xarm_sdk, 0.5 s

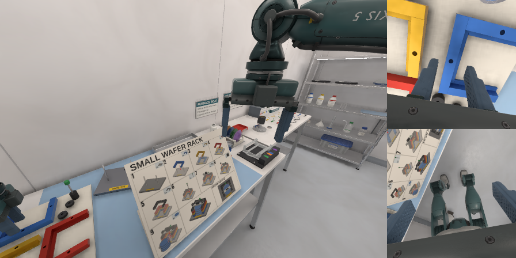R 413 -56 376, 0 0 -100, 0 -100 0, 110. L 233 631 62, 1 0 -100, 64 77 1, 38. Base. Camera 119 19 519, 88 19 -44, 21 -98 0
right.set_servo_cartesian([412.8, -55.9, 376.4, -180.0, 0.0, 0.0])
right.set_gripper_position(850)
left.set_servo_cartesian([232.9, 630.7, 61.8, 179.7, 0.2, 140.0])
left.set_gripper_position(292)
base.move(0.0, 0.0, 0.0)

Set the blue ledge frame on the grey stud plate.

right.set_servo_cartesian([412.6, -56.0, 376.2, -180.0, 0.0, 0.0])
left.set_servo_cartesian([233.9, 629.2, 29.0, 179.7, 0.1, 139.9])
base.move(0.0, 0.1, 0.0)
